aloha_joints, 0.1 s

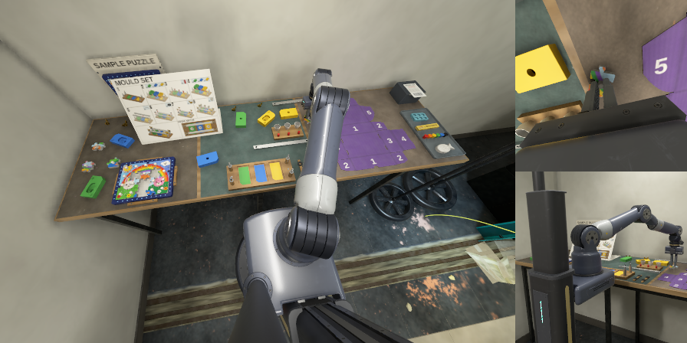R joints 21 80 25 0 75 -23, 695 -245 28, -2 0 -100, 3 -100 0, 10. Torso joints 524. Base. Camera 26 143 733, 46 -7 -89, -15 -99 0
[0.374, 1.388, 0.441, -0.002, 1.314, -0.402, 0.09, 0.524, 0.000, 0.000, 0.000]

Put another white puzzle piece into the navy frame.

[0.373, 1.342, 0.478, -0.001, 1.316, -0.393, 0.06, 0.524, 0.000, 0.000, 0.000]
